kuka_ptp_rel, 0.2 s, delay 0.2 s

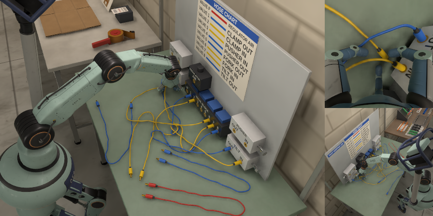R joints -35 50 62 23 47 -11, 503 484 10, -1 45 -89, 86 46 22, 47, tips 0 -34 134, 27 16 133, -26 15 133. Torso joints 221. Base. Camera 447 -811 1105, 1 72 -70, 100 -2 0

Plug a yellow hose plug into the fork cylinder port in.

PTP_REL {A1 -0.15, A2 -0.29, A3 0.39, A4 -0.02, A5 -0.15, A6 0.12}
GRIP(52.6)
SET_thumb({thumb_x 0.0, thumb_y 2.6, thumb_z -0.1})
